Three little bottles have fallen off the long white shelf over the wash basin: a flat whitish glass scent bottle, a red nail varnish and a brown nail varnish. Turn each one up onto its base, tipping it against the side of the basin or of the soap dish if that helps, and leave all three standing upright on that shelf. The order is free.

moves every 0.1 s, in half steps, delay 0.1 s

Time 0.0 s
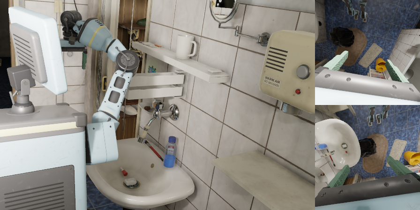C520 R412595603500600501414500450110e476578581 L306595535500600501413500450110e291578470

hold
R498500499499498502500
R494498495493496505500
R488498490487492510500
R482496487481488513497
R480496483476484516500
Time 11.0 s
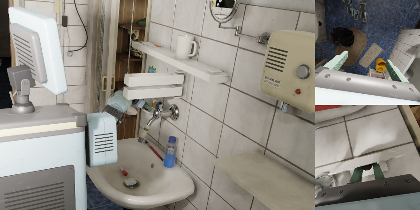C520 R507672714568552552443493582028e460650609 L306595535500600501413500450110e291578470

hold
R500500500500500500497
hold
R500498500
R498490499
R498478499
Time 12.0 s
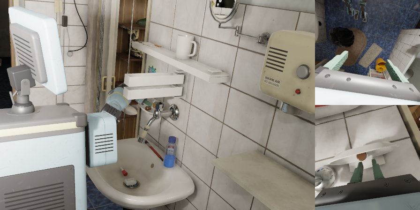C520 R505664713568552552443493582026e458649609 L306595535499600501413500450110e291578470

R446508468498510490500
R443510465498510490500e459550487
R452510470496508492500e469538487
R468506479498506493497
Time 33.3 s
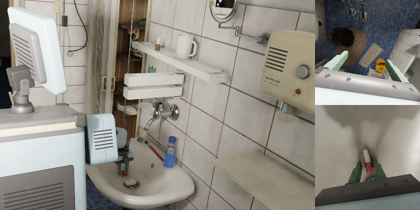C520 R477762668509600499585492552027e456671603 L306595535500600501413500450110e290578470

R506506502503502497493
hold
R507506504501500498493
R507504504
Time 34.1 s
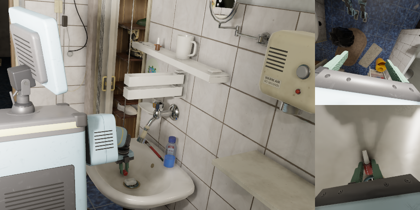C520 R478760669510599500585492551024e454669604 L306595535499600500413500450110e290578470

R496434499501504496500
R496426502504506495500
R497424503506508492500
R497434503508510491500
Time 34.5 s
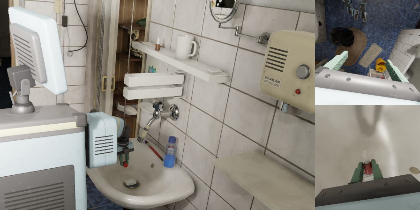C520 R478745669513599502587488548024e442656607 L306595535499600501413500450110e291578470

R497454503506508492500
R500476503504506495500
hold
hold
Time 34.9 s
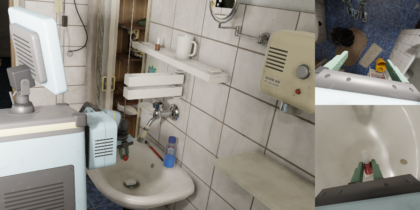C520 R477737670517598505589482542024e435648606 L306595535500600500413500450110e291578470

R500500500
hold
R500492500501500498507
R502478501503504497500
R502454507508510494500
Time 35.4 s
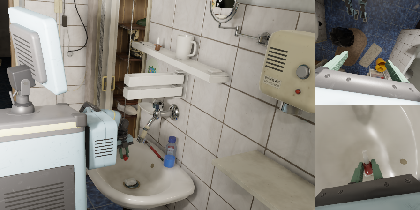C520 R477736670518598506589481542024e434648606 L306595535500600501413500450110e290578470

R504426508512516489500
R504404511514518486500
R504396511517520486500
R507394511519522487500
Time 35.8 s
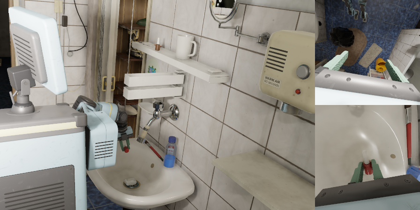C520 R478721671526596512591472531024e427639604 L306595535499600501413500450110e291578470

R508392512519524487500
R508392512519524490500
R509394511519522490500e479458482
R511394512521522491500
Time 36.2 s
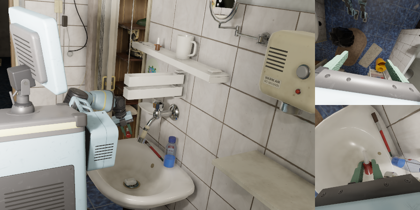C520 R480694674538590521591460507024e418627599 L306595535500600500413500450110e291578470

R511392512521522491500
R511396509521522494500
R512394510522522495500
R512392510522522495500
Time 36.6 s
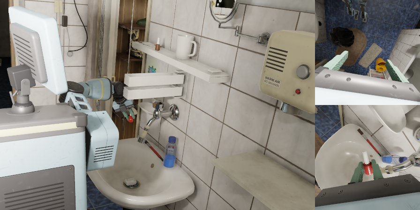C520 R482674676546585527589456488024e415621597 L306595535500600500413500450110e291578470

R512392507524522497500
R513392506525520495500
R515394504525520495500
R515394504527520496500
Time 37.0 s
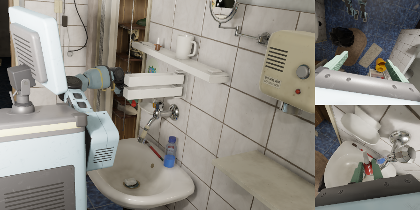C520 R485650678553578533584458465024e415615595 L306595535499600500413500450110e291578470

R516392503528518498500
R517392499528518495500
R517392496528518495500
R517394496529514493500
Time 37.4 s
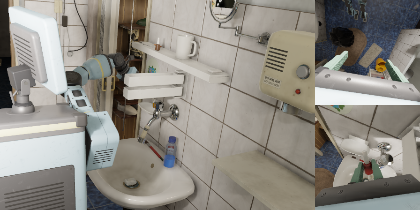C520 R489623678562567541575466443024e416608593 L306595535499600501413500450110e291578470

R519392493531514492500e503472490
R521394491530514489500
R523392491530512489500
R531392492532510487500
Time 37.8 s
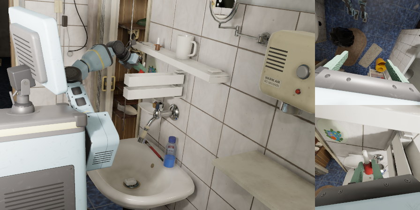C520 R493603676569555547567475431024e416604591 L306595535500600500413500450110e290578470

R538396492531508484500
R544402498531504485500
R550410503533502486500
R559426510533502486500
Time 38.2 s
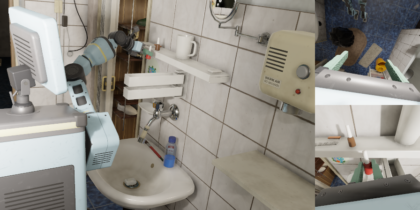C520 R500580675577536553561486422024e420600591 L306595535500600501413500450110e291578470

R566446521530500486500
R568472528523498491500
R561496533515498494500
R545514530508500496500
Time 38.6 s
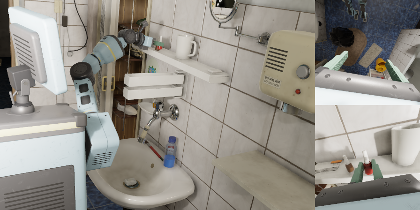C520 R514568679579517559560498420024e430599595 L306595535500600501413500450110e290578470

R530522523
R515524513
R506524505
R500520500
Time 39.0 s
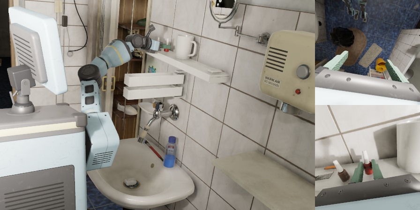C520 R522572684579513559560500420024e435602599 L306595535500600500413500450110e290578470

R498514499
R500512500
hold
hold
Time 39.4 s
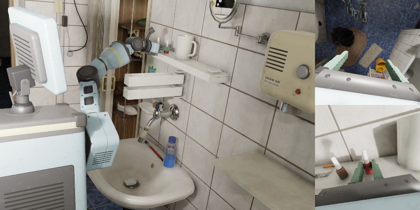C520 R522573684579512560560500420024e434603599 L306595535500600501413500450110e291578470

hold
R502508501
R502506501497500503516
hold
R502504501
hold
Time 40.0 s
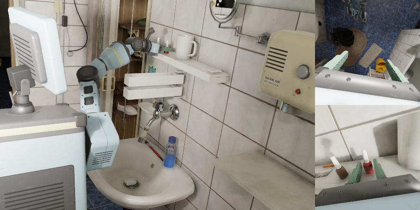C520 R522574684579513559560500420040e434603599 L306595535500600500413500450110e290578470

R497498497
R491496492
R482494487
R465488476
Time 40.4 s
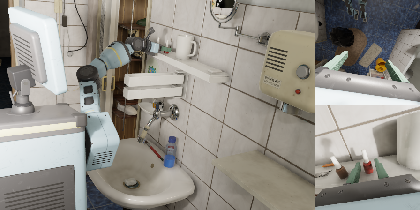C520 R521574683579513559560500420040e434603598 L306595535499600501413500450110e291578470

R450484463
R439482457500502500500
R437490457499506502500
R434514463495512506500
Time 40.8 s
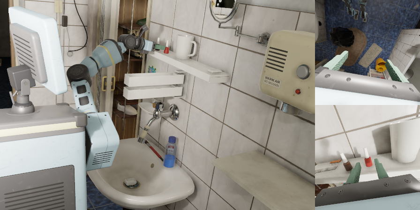C520 R511571676579513559560500420040e423602594 L306595535499600501413500450110e291578470

R431538471490518512503e453532487
R430560478486524514500e463540495
R435576482482526516500
R442590488477526515503
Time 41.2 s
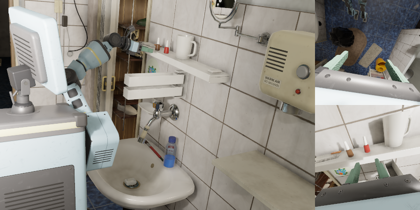C520 R495580669586525546548497412043e411611591 L306595535499600501413500450110e291578470

R451596490476524516505
R461602493476520516500
R470606496477518518500
R477608496477518518500
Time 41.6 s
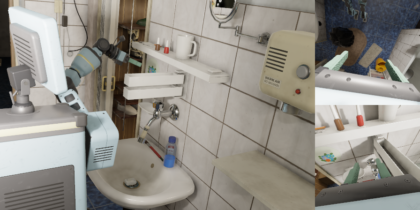C520 R485598667588539528535488407048e409617592 L306595535499600500413500450110e291578470

R481608495479516519504
R487610494482514519500
R488610493483512520500
R491610489485512521500
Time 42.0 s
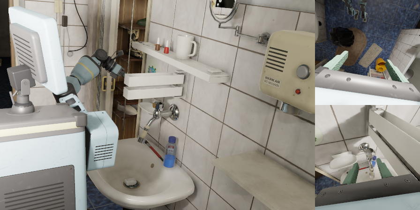C520 R481622666584554510526477406052e410625594 L306595535500600501413500450110e291578470

R495608488488514521504
R497608485489514519500e505524507
R498608480492512522500
R498606477494512523500
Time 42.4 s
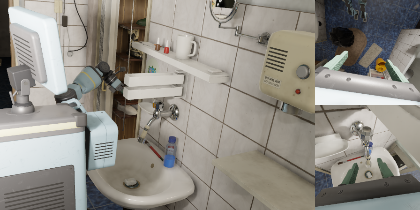C520 R479646663575566496520471406056e411632596 L306595535500600501413500450110e290578470

R501604474496514523504
R502604470498514524500
R501602467502514525500
R502600463504512527500
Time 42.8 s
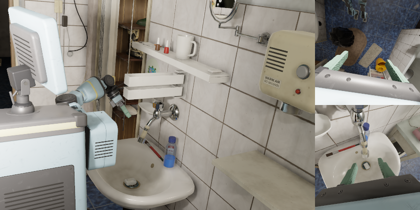C520 R479669657561578487516471406060e411638596 L306595535500600501413500450110e290578470

R505598460507512526503
R508598457511510527500
R509596455514506527500
R513592456517502527500
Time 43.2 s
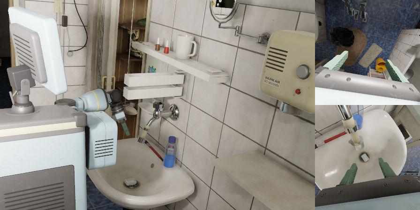C520 R480692649543589487513480403063e410643595 L306595535500600501413500450110e290578470

R517590462518496525500e502502501
R519590471519486521500
R523590482520480517500
R522590495517474511500
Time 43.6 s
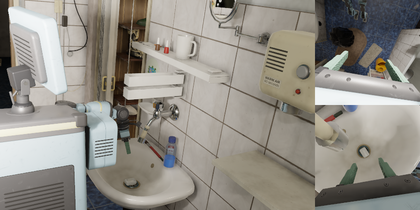C520 R483712641525597500519495402063e409644595 L306595535500600500413500450110e290578470

R522592508515470507500
R518592515513468503500
R515586520511470499500
R509564518507476498500
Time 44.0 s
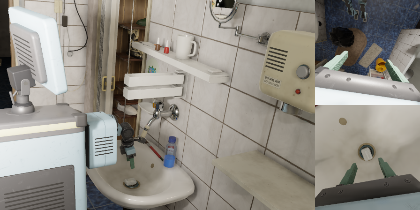C520 R488732641517597516539508408063e415654597 L306595535500600501413500450110e290578470

R505540512504484498500
R502518507
hold
hold
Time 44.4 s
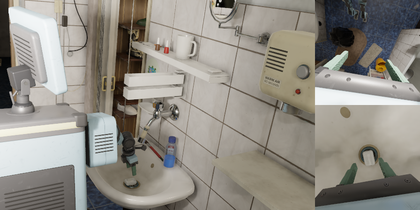C520 R490742644516596521551511414063e419661597 L306595535500600501413500450110e290578470

hold
R502510501
R505524504500500500496
R509544508
R511558512500502500500
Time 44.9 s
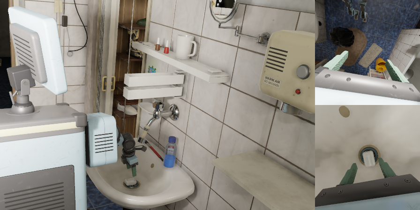C520 R490746645516596521551511414059e421665597 L306595535500600501413500450110e290578470

R511562512
R509554511
R508542509
R506532505
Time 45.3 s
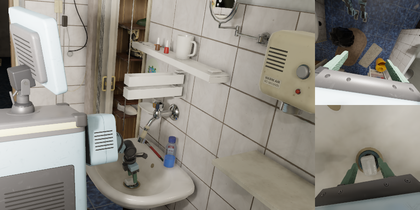C520 R493757647516596521550510414059e426671597 L306595535500600501413500450110e290578470

R503522503
R503512503
R502506501500500500493
hold
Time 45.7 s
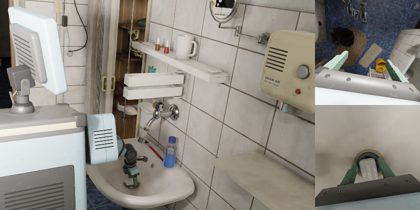C520 R493762648517596521550510414059e429674597 L306595535500600501413500450110e291578470

R499506504502500501493
hold
R500506503502500501493
hold
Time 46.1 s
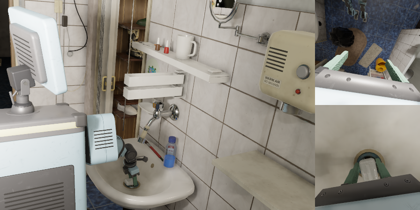C520 R493762648517596520549510414047e429674597 L306595535500600501413500450110e290578470

hold
R502500501
R502490501501500498493
R500470500501500498504
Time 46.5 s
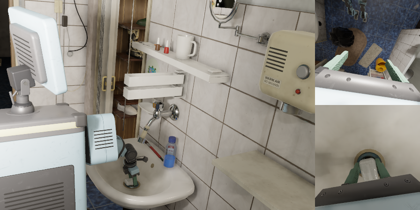C520 R494762648516596521549510414045e429674597 L306595535500600500413500450110e290578470

R495448496
R496432489503500500500
R499424483504500498500e466452503
R508420478507500495500e466454500
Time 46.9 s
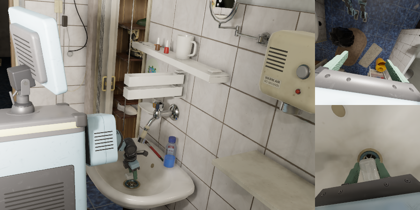C520 R493748646518596523549512414045e422665598 L306595535500600501413500450110e291578470

R513424475509500492500e465462494
R512444479508500494500
R507464485505502497500
R504484493504502498500
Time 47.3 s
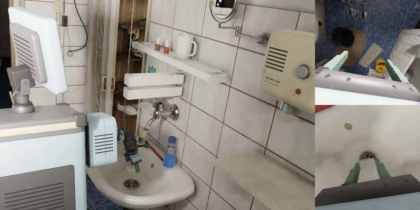C520 R495735641522593529550515414045e417659597 L306595535500600501413500450110e291578470

R503496500501500498500
R502500501
hold
R501496498500500500507
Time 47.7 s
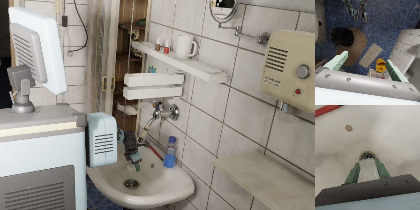C520 R496734641522593529550515414045e416659596 L306595535500600500413500450110e290578470

R505486494503500500500
R509470489505502497500
R517444480508504491500
R524422468512506486500
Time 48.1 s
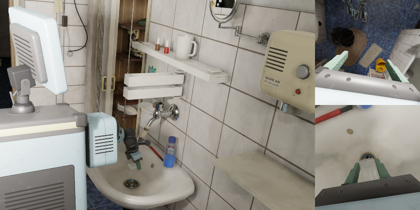C520 R497730639524592531549516414046e415658596 L306595535499600500413500450110e291578470

R528408463513506485500
R531404463512506486500e478464495
R534402463510508485500e486460498
R534402463509510484500e487464497
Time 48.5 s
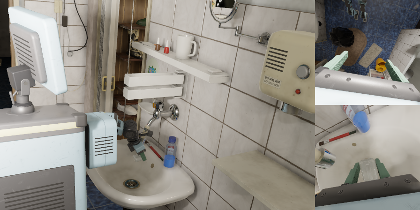C520 R505707630537584539547519414046e409650594 L306595535500600500413500450110e291578470

R534402463506510484500e488466498
R534402463504510483500e491462498
R534402466500510482500e494460498
R534400466498512480500e496460499
